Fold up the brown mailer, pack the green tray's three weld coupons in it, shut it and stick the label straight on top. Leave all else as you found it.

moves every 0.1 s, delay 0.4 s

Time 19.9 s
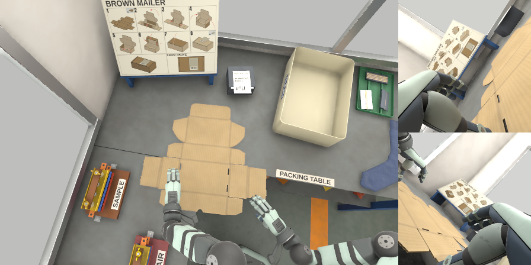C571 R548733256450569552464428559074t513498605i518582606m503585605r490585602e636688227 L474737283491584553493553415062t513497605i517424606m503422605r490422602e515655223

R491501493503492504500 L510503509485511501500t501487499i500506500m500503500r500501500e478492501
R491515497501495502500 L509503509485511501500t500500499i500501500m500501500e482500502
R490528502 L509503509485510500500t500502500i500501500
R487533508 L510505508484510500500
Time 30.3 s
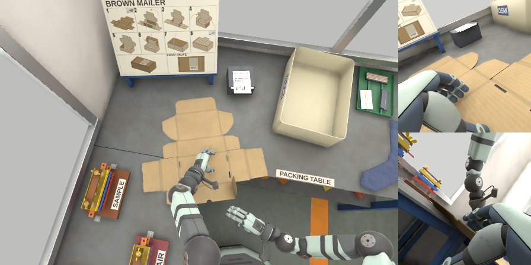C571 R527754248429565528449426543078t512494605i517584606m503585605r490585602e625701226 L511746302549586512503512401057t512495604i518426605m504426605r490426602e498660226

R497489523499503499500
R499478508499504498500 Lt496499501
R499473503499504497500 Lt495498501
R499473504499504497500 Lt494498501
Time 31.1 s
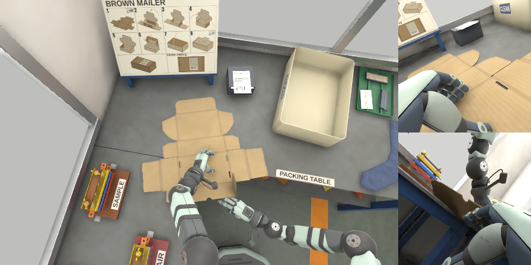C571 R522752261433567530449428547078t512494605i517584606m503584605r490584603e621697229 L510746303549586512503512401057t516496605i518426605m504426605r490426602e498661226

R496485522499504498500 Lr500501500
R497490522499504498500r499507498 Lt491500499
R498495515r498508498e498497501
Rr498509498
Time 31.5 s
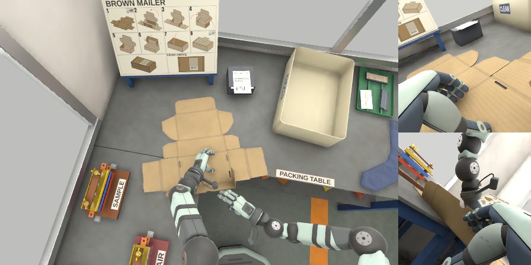C571 R521743266438571533450431552078t512494605i517584606m503585605r490581603e621689232 L510746303549586512503512401055t515494605i518426605m504426605r489425602e498661226

Rr497511498 Lt491505500r501502500
R500500502r497511498 Lt491507499
Rr497512498 Lt491508499r500501500
R500500500r497512498 L500500500500500500500t491509499r500499500
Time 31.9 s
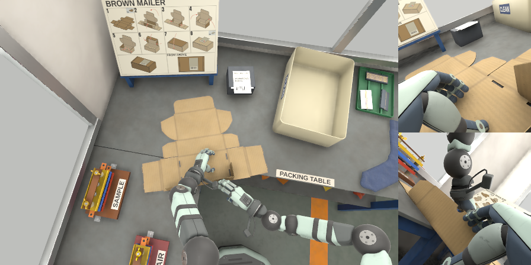C571 R520740273440572535451433555078t513494605i517584606m503585605r491580602e620687233 L510746303549586513503513401051t514490604i518426605m504426605r489425602e498661226

Rr496513497 Lt491510499
Lt493510499r500499500
Lt496508499
Rr499505499 Lt497508499
Rr499504499 L499505496t498507499
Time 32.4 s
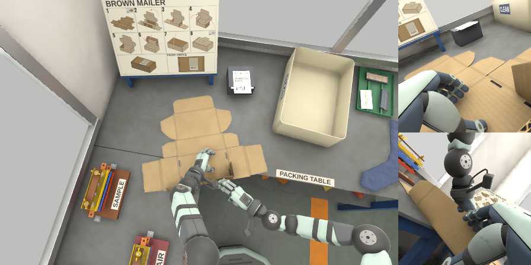C571 R520740273440572535451433555078t513494605i517584606m503585605r489587602e620687233 L510746304550586512504512401054t509493604i518426605m504426605r490426602e498661226

R501500501r499502499 L499511494500501501500t499506500
R501501502500500499500r500501500 L500514493t500506500
R501501502r500501500 L501514493499501501500
R504497498498501501500t500502500i500499500m500497500r500496501 Lt498508499
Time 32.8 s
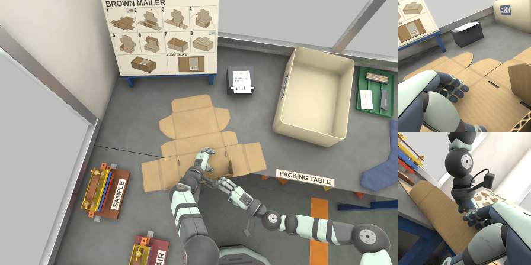C571 R520739273440572535451433555078t513494605i517584606m503585605r488590601e620687233 L510745303550586513504513401057t508496604i518426605m504426605r490426602e498661226

R510485489493504503500t500506500i500495500m500494500r501492501 Lt497510499
R517475486490507505500t500509500i500492500m500491500r500489500 Lt496511499
R525473494489507506500t500506500i500492500m500495500r500496500 Lt495511499
R529475504489507507500i500498500m500495500r500496500
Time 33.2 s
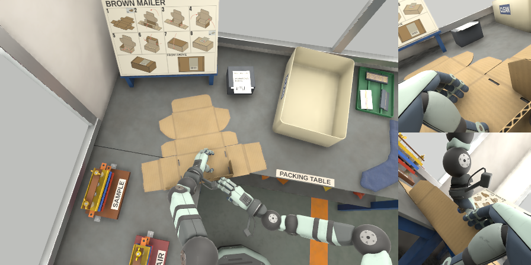C571 R521739272441573535451433556077t513495605i517584606m503584605r489587602e621686233 L509746303549586512502513401053t513492605i518426605m504426605r490426602e497661226

R531478512489507506500t500503500i500498500r500496500 Lt494512499
R531482517489506506500t500505500m500498500e528486489
R530486523490506506500t500499500i500502500r500499500
R530489527490507505500t500500499i500500499m500499500r500499500 Lt494512498
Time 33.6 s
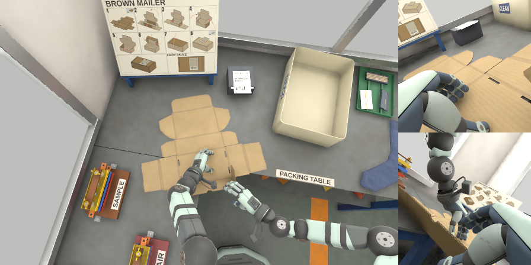C571 R529729270438573530461438569061t513502605i517575606m503577605r490579602e632678230 L509746303549586512502512401054t514493604i518426605m504426605r490426602e497661226

R529490529490507505500t500506500i500498500m500498500 Lt494513498
R525493524491505504500t500499500i500502500m500499500
R513496513t500499500i500499500
R504499504499501501500
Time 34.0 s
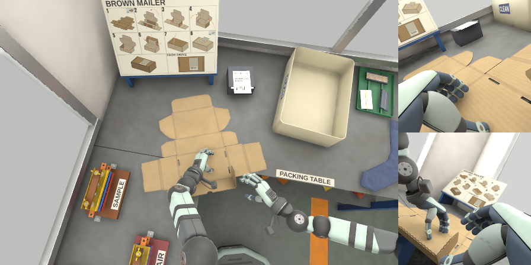C571 R544721280434571525476449582058t513504605i517576606m503574605r490575602e643672226 L509746303549586512502512401055t513493605i518426605m504426605r490426602e497662226

R499500500
Lt495511498
R499501499498501501500t500503500i500498500m500497500r500497500 L503510494
R501503498492504504500t500505500i500496500m500495500r500495500 L503502494
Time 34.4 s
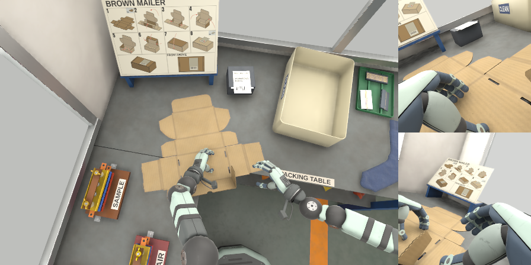C571 R550719286433571522481455587056t513505605i517575606m503573605r490574602e646670224 L509746303549586512502512401055t512494604i518426605m504426605r490426602e497661226

R502505497487507507500t500505500i500496500m500495500r500495500 L505496492500501501500t496510499
R502504497485507507500t500501500i500499500m500499500r500496500 L509496486501503503500t497506499
R502504496485507507500t500507500i500497500m500498500 L512497481502505504500t500499500
R501503497485508508500t500501500i501500500m500499500r500499500 L514499478501505504500t503494502
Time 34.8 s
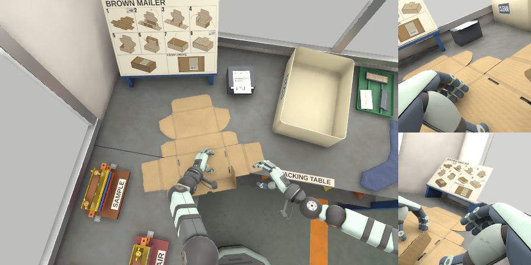C571 R550720286432570521484457589053t513506604i517573605m503572605r490573602e646670224 L510746302549587511502512401055t512494603i518426605m504426605r490426602e498661226

R501504498485508508500t500501500i500499500 L511499477500505504500t504494502
R501504499486507508500i500499500e499504501 L502499476500506503500t503495501e500489498
R501504499485507508500e499505501 L494500474500506503500e493490499
R500505498485507507500 L491500473500506503500t501499500e495491498
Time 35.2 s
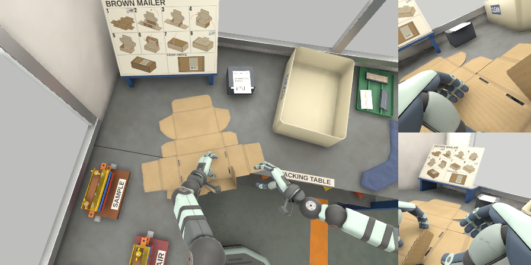C571 R551722285426566514498477597044t513512605i517569605m503568605r490568602e646670224 L514745296546588510497512401062t509501603i518426605m504426605r490426602e504655225

R500505497485507507500 L491500471500506504500
R500504497485508508500 L492499472500505504500t500501500
R501504497485508508500 L493500473500505503500
R500505497485507508500 L492500473500506503500
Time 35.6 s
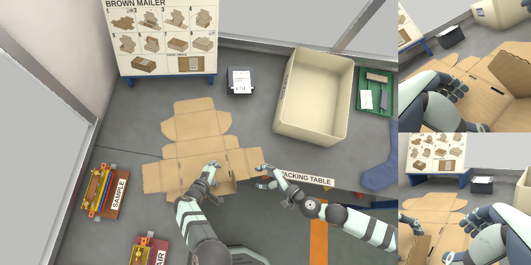C571 R551724285419558507511503599044t513511605i518568605m503568605r490568602e646671224 L514745284541591505487512402055t513494604i518426605m504426605r490426602e504650223

R500505497485507508500 L491500472500506504500
R499504496486507507500 L491500472500506504500t499502500
R500504496486508507500 L492500472499506503500
R499504495485507508500 L492500472499505503500
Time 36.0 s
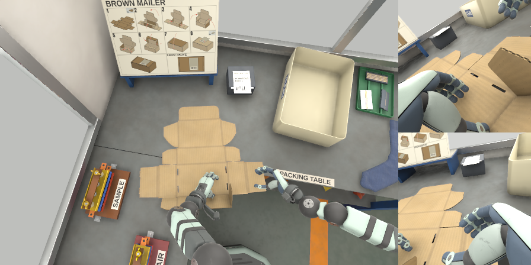C571 R552725284413550505520525595044t513511605i518568605m503568605r490568602e646672224 L511745274537593503479511403055t513494604i518426605m504426605r490426602e503647222

R499504495485507508500 L492500472500505504500t499502500
R499504495485507508500 L492500472500505504500
R499504495485508508500 L491501472500506503500
R499504494485508507500 L491501472500506503500t499501500
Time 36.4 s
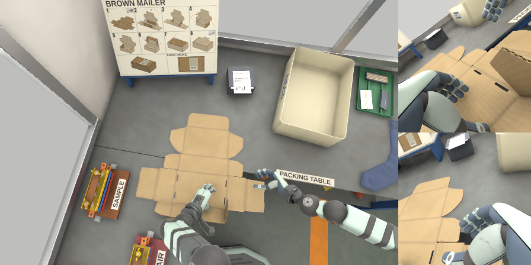C571 R551727283409540505525548584044t513511605i518568605m503568605r490568602e645673224 L507745262532595499470509405056t513495605i518426605m504426605r490426602e502645222

R498503494485507507500 L493501476500505503500
R498503494485507508500 L496500487
R498503494485507508500e500509500 L494498499e500502501
R499503494486507508500 L483495511
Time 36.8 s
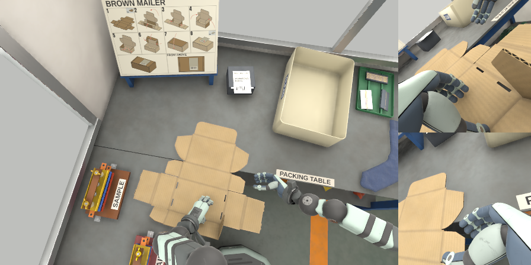C571 R551729281405530507527569567044t513511605i518568605m503568605r490568602e645674224 L504745250527596497462508408056t513495605i518426605m504426605r490426602e499643221

R499502495488506506500 L478493515
R498500497493503503500 L485495509t500499500
R498499498498501501500 L495498502
hold
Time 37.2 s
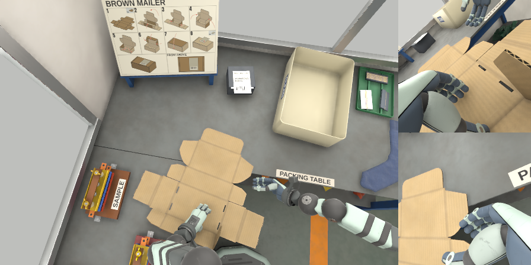C571 R550731279403520512523587544044t513511605i518568605m503568605r490568602e645677224 L499744248525597496459507409057t512496605i518426605m504426605r490426602e497644221

hold
hold
R500500499
hold
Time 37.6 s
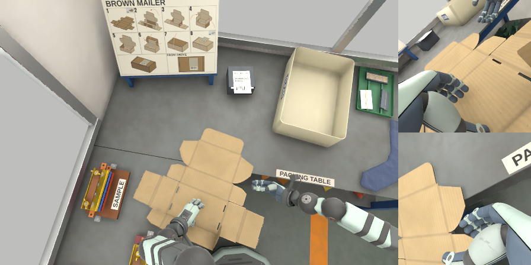C571 R549731278403518514522590538044t513511605i518568605m503568605r490568602e645677224 L495743250525597496459507409056t512495605i518426605m504426605r490426602e495643221

R500499498
hold
hold
hold
R506510488499507500500 L495499504499503506500
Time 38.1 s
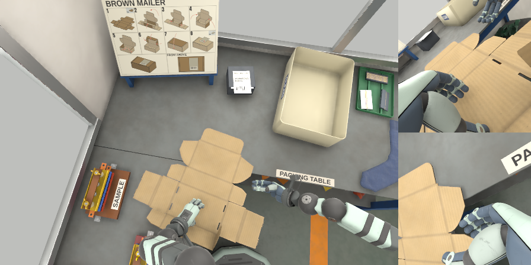C571 R550731278403518514522590538044t513511605i518568605m503568605r490568602e645677224 L495743250525597497459507409056t512495605i518426605m504426605r490426602e495643221

R510521477497513501500 L490499509497506512500
R509528479497512501500 L489498511497507514500
R505532486498508501500 L489498512497507514500
R501534493500504500500 L488499512497507514500e515498499
R499535496500502500500 L489500511498506513500e510497498
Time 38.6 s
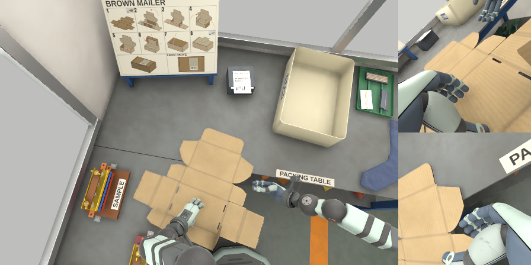C571 R552735274404518523525591534044t513511605i518568605m503568605r490568602e648680222 L493743252516598493455502411056t512495605i518426605m504426605r490426602e499642221

R498534497500502500500 L493504506499504508500e504500500
R497531497 L497507501
R494521500 L499509499
R489511502 L500510498
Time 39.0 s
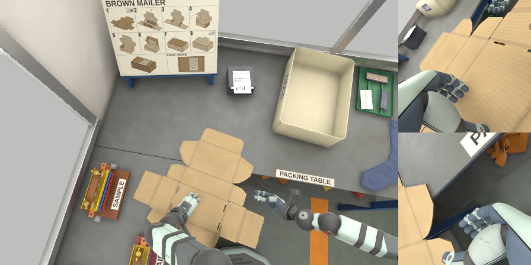C571 R553748270406517530527591531044t513511605i518568605m503568605r490568602e647688220 L488743257497599489448489416056t512495605i518426605m504426605r490426602e505641220

R480503507500501500500 L500506498
R473498509e477507511 Li499499501
R480489507498501502500
R492481502496501503500 Lm500498501
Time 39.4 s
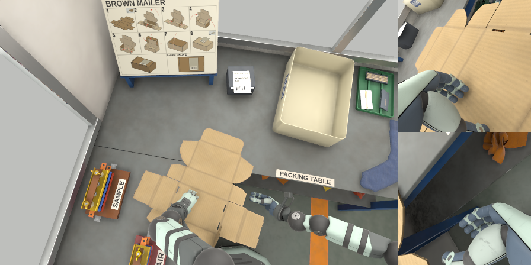C571 R550760270407517531527591531044t513511605i518568605m503568605r490568602e643694221 L487746258493599489446487417055t512495605i518427605m504427605r490426602e505643221

R495477500496501504500
R493480501495501505500 Li499498500m499498500
R487484503493501506500 Li500497500m500497500
R480487505492501506500t501498500
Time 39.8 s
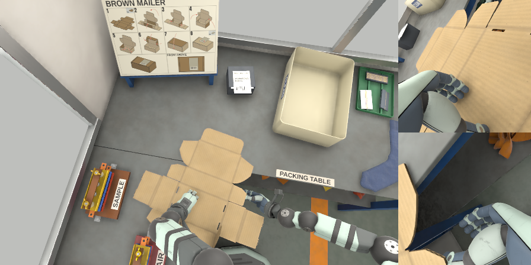C571 R543757273407516532526592528044t513511605i518568605m503568605r490568602e637694224 L487746258493599490446488417055t512495605i518428605m504428605r490426602e504643221

R476492507495500504500
R475496508t501501500i500498500m500498500r500498500 Li500497500
R480499506t500502500i500499500m500499500r500497500
R485499504t500510499i500495499m500497499r500495500 Li500496500
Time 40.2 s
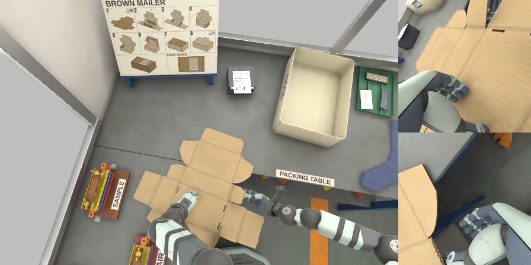C571 R539749274406511532518596519043t512513604i518568605m503568605r490568602e635691226 L487746258493599490446488417055t512495605i517428605m503427605r490426602e504643221

R487499502t501521495i500488498m500493498
R487500502t502524494i500486498m500492499r500495500
R488502502t502521494i500488498m500493499r500496500
R489503503t501507499i500497500m500498500 Li500496500m499498501
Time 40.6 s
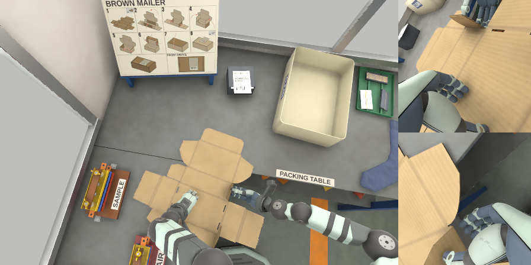C571 R530748277406510532516597517041t513514604i518567605m503566605r490566602e628691229 L487746258494599490446488417055t512495605i518427605m504427605r490426602e504643221

R489503503t500505499i500494499m500494500r500495500
R489502503501500499500t500504499i500493498m500494499r500493500
R490500499507500496500t500508497m500494499r500493500
R491497495513500493500t500510496i499493498m500496499r500495500 Li501495500
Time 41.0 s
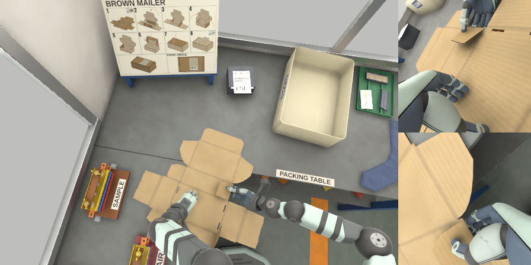C571 R524748278406510532516597517008t514535600i518553603m503558604r490560602e622692231 L487746258493599490446488417056t512495605i518427605m503426605r490426602e504643221

R492494494516499492500t500511496i499492498m500497500 L500506498498500501500m500497501
R493493495516497492500i499489497m500497500r500498500e495499501
R493492495516496492500t498509497i500485495m500496499r500498500 Li501494500
R493492495517496492500t497510496i500482494m500495498r500498500 Lm500496501
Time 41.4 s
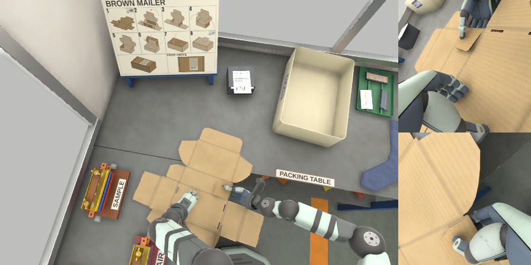C571 R522748278406512533520595523003t515536600i518552604m503552603r490553602e619691231 L487746258493599490446488417055t512495605i517428605m503427605r490426602e504643221

R493491495517496492500t497511495i500481493m501494498r500498500 Li501493500
R493491494517496492500t497512495i500479493r500498500
R492491494517496492500t497512494i500478492m500493498 Li501492500m500495501
R492491494517496493500t496513493m500493497
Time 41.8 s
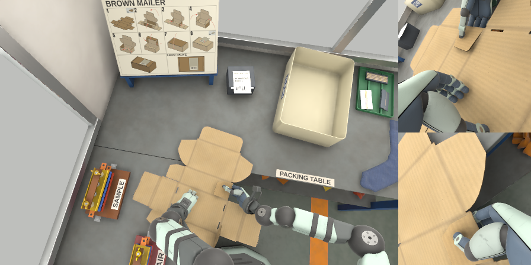C571 R521746278407516534531583546000t517540600i517555605m503550604r490550602e618690232 L487746258493599490446487417055t512495605i517428605m503427605r490426602e504643221

R493492493517495492500t496514492i498477490
R493493493516495492500
R492493492516495492500t496515491i500476490m500492496 Li502492499m501495500
R492494491516494492500 Li502491499
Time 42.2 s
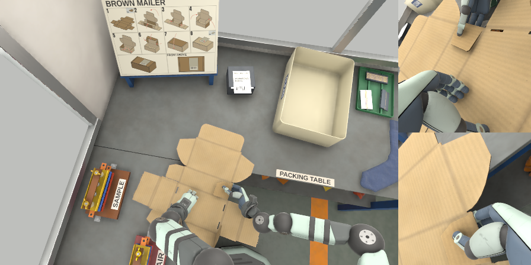C571 R520743276408519534538565566000t518540600i518555606m503550604r490548602e616687233 L487746258492599490446487417055t512495605i517428606m503427605r490426602e504643221

R492494490516494492500t497516491i504475489m501491495
R492495490516494491500
R492496491516494491500t496515491
R492496492516494490500 Li501490500m500496501
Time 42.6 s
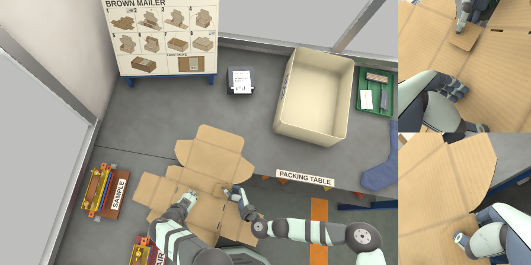C571 R520741275409522534541542581000t517541599i513555605m503550604r490548602e611683235 L486746258492599490446487416055t512495605i517428605m504427605r490426602e504643221

R493497492516494490500
R493498492515494491500t493516491 Li501491499
R493499493516494491500 Lm499498500
R493499494515494491500
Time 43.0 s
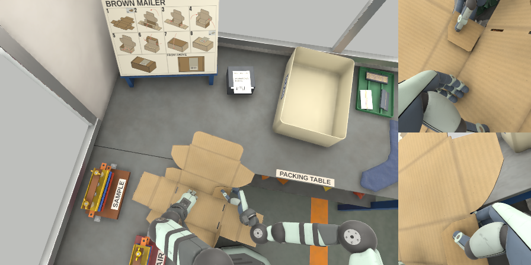C571 R519739272409526533538516591000t518541600i517555605m503550604r490548602e602677235 L486746258492599490447487416056t512495605i518427605m504425605r490426602e504643221

R493499494514496492500
R494500495512499493500 Li502493499
R495500497507500495500 Lm500498501
Rt492517490m500493497
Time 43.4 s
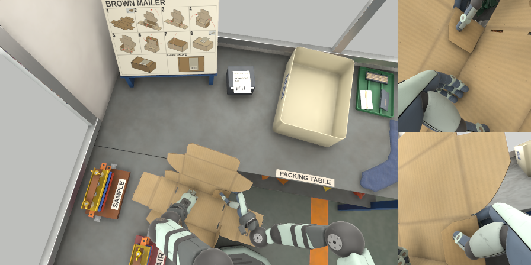C571 R518738270411530534532489594000t518540600i517554605m503549604r490548602e588672234 L487746258492599490446487416057t512495605i518425605m503425605r490426602e504643221

Li501496500m501498501
Lm501498501
Li500498500
Li500499500
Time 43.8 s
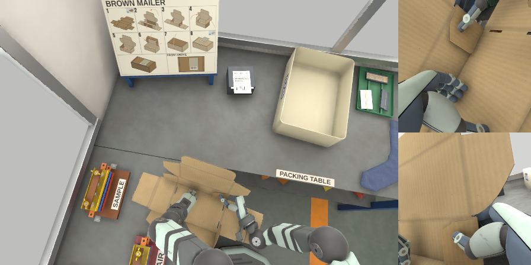C571 R517738268413532537529474592000t518540600i517554605m503549604r490548602e581671232 L486746258493599490446488416058t512495605i518423605m503426605r490426602e504643221

L501504497
Rt491517489m501493496 L500492496i500500501m501498501
R497500500 L500478495498500500500t500499500i500502500m501501500r500502500e496478490
R503499508 L497464497499497496500t500496500i500505500m500505499r500505500e486470486
R508497517 L495458497500494491500i500508500e481473486
R508497525t490519489i500478490m501495497 L494458499500493488500t500496500m500505500r500504500
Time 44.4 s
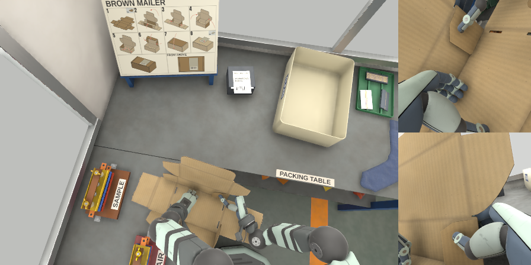C571 R517738268413532537529474592000t517539600i517554605m503548604r490548602e581671232 L487746258493599489446487417059t512495605i518422605m503426605r490426602e505642221

R507499528 L495461501499493487500t500497500i500505500
R508500528 L497471510499492487500t501492500i499504500
R508500526 L499483517500491487500t501500500i500501500
R505500516 L501492512500494491500t500497500i500503500m500502500
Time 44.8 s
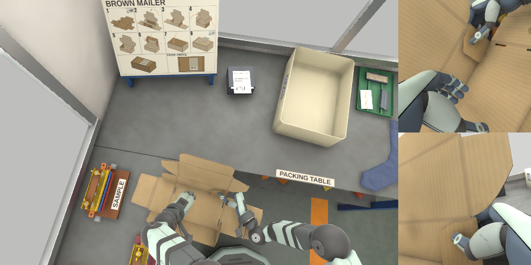C571 R517737274412532536529475592000t517538601i517553605m503548603r490548602e586671233 L485731257502599489450491414050t512492605i518429605m504429605r490430602e498629214

R503500505501500499500 Lt500502500i500499500m500501500
Li500499500
R501499498 L501499499501500500500i500499500
hold
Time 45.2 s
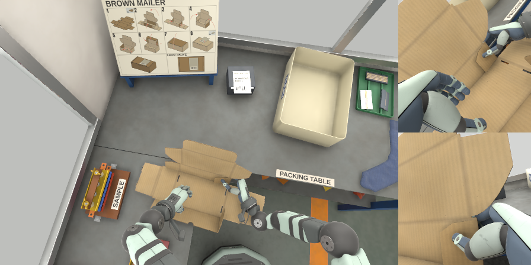C571 R520737286412532536529475592000t517538601i516553605m504548603r490548602e591673234 L485720262522597489460499408043t513488605i518433605m504432605r490432602e489627211

R501499501 L501501500
R502500509 L502501504500499497500
R505500518i501477489 L502502508500497495500
R507499524 L502502510500496494500
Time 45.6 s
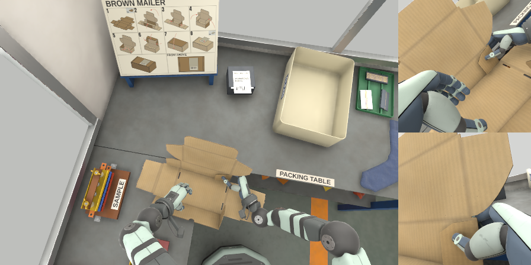C571 R520737286412532536528474592000t517538601i515553605m504548603r490548602e591673234 L485720263524597490461500408043t513489605i518432605m504433605r490432602e489627211

R508499526500501499500 L503502511500496494500
R511500526t490520488i500478490 L503502510500496494500
R514500525 L503502510500496494500
R519500525 L503502510500496494500
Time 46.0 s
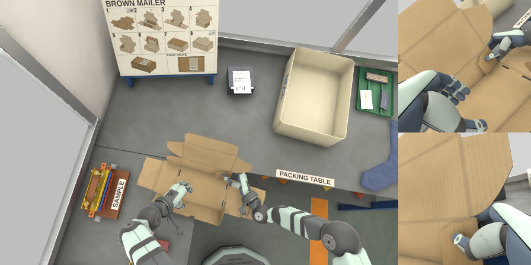C571 R521737293412532536528474592000t517538601i517553605m504548603r490548602e593675235 L485721266530595491464502407044t513489605i518432605m504433605r490432602e486629212

R523500524 L504503510500497494500
R527500520501499499500 L504503510500497494500
R531501515 L503502511500496494500
R534501509501499500500 L503502510501496494500
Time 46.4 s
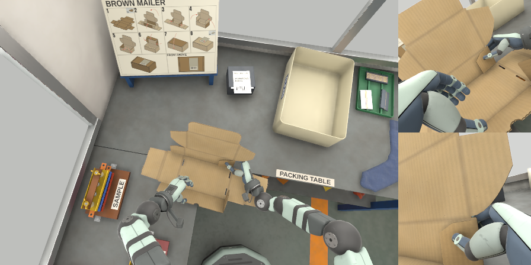C571 R526737304413532536529475592000t516538601i516553605m504548603r490548602e596678235 L486721271538592492469505405044t513489605i518432605m504433605r490432602e481633214

R536501505500498500500 L503502510501496494500
R537501503500498499500 L503503510500496494500
R537500501 L504502510500496494500
R538500498501498499500 L503503510500496494500
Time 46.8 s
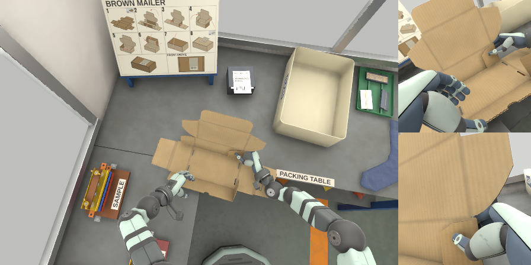C571 R538737312412532535528474593000t516538601i516553605m504548603r490548602e602680235 L488723276547588494475507403044t513489605i518432605m504433605r490432602e477637215

R538500496 L503502510500497494500
R538500495500498499500 L503503509500497494500
R537500494 L503502509501496494500
R536500494501498500500 L503502510501496495500
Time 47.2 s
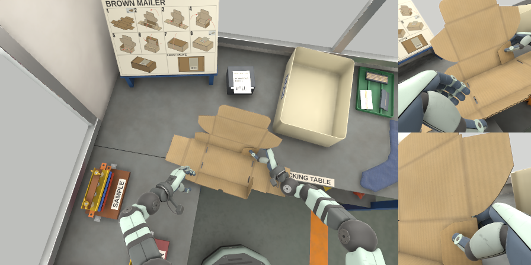C571 R555737313411532533525474593000t516538601i516553605m504548603r490548602e610680235 L489724281556583498482509402044t513489605i518432605m504433605r490432602e474642216

R536500494 L503503510500496494500
R535500494500499499500 L503503510500496494500
R535500494500499499500 L502503510500496494500
R534500493i501477489m500496498 L502503510500496494500
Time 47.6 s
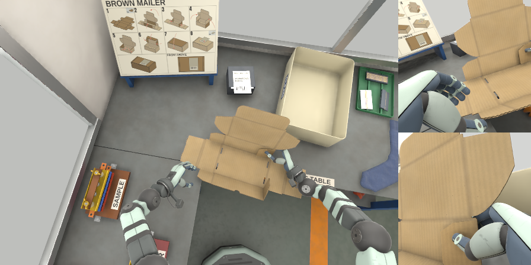C571 R571737312410532531523474594000t516538601i516553605m504548603r490548602e619680234 L491725286563578501488511401044t513489605i518432605m504433605r490432602e471647217

R533500493501498500500 L503503509500496494500
R532500493 L503503509500496494500
R530500494 L503503510501497494500
R529500494500499499500 L503503509500497494500
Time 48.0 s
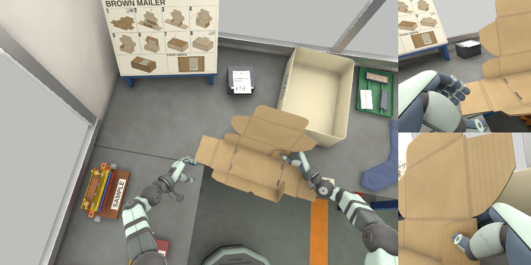C571 R584738310410532530522474594000t517538601i516553605m504548603r490548602e627681232 L491727291569572504494511401044t513489605i518432605m504433605r490432602e469653218

R528500494 L502503509500496494500
R526500494 L503503510500496494500
R522500495501499500500 L502503509500496495500
R514501497 L501502505500497497500
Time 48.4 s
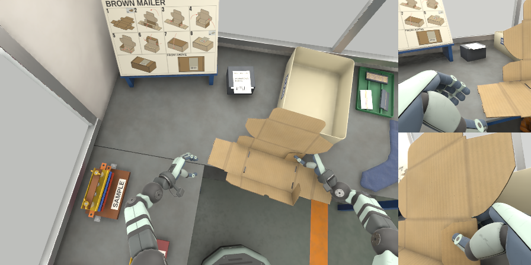C571 R599738308410532528520474595000t516538601i515553605m504548603r490548602e634684229 L493728296576565508501511401044t513489605i518432605m504433605r490432602e467660218

hold
R500500498
hold
hold
